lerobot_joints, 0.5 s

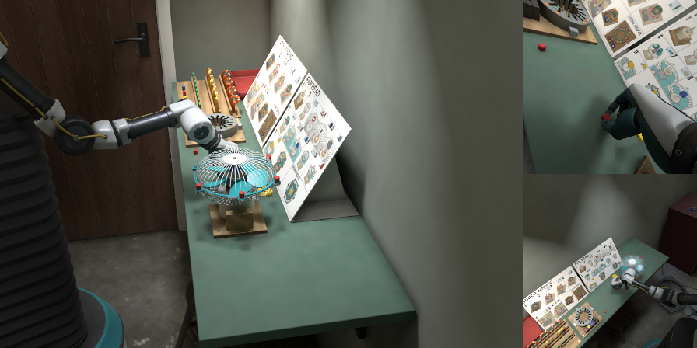R joints 29 15 67 27 -61 -25, 586 -322 35, 0 0 -100, 96 28 0, 2, tips 15 34 124, 16 57 125, 6 44 70, -10 40 62, -21 39 56. Torso joints 439. Base. Camera -88 -1585 848, 47 73 -50, 84 -54 -1
{"j1.pos": 28.8, "j2.pos": 14.7, "j3.pos": 66.6, "j4.pos": 27.4, "j5.pos": -61.4, "j6.pos": -24.9, "grip.pos": 2, "thumb_x.pos": 14.9, "thumb_y.pos": 34.1, "thumb_z.pos": 123.8, "index_x.pos": 16.1, "index_y.pos": 57.1, "index_z.pos": 125.1, "middle_x.pos": 6.2, "middle_y.pos": 44.2, "middle_z.pos": 70.0, "ring_x.pos": -9.6, "ring_y.pos": 40.1, "ring_z.pos": 61.6, "little_x.pos": -20.7, "little_y.pos": 39.2, "little_z.pos": 55.7, "t1.pos": 438.7, "forward.pos": 0.0, "left.pos": 0.0, "turn_left.pos": 0.0}

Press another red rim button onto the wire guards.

{"j1.pos": 28.2, "j2.pos": 15.8, "j3.pos": 68.8, "j4.pos": 29.1, "j5.pos": -63.5, "j6.pos": -25.7, "grip.pos": 0, "thumb_x.pos": 15.9, "thumb_y.pos": 38.0, "thumb_z.pos": 122.8, "index_x.pos": 17.0, "index_y.pos": 53.2, "index_z.pos": 124.1, "middle_x.pos": 6.3, "middle_y.pos": 44.3, "middle_z.pos": 65.8, "ring_x.pos": -9.5, "ring_y.pos": 41.0, "ring_z.pos": 58.6, "little_x.pos": -20.6, "little_y.pos": 40.2, "little_z.pos": 53.7, "t1.pos": 438.7, "forward.pos": 0.0, "left.pos": 0.1, "turn_left.pos": 0.0}
